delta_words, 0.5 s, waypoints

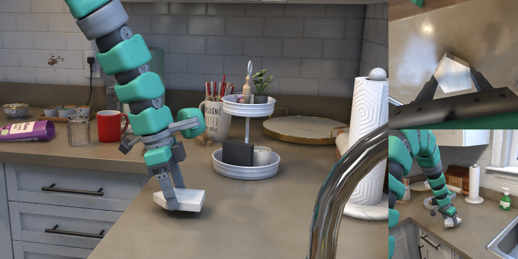R -32 387 889, 31 95 -5, 17 0 99, 73. Camera 424, 0 26 97, 100 -1 0

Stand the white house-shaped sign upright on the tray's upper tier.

R left 16 up 44 away 15 tipnear 1 ccw 23 tipleft 8 close 10
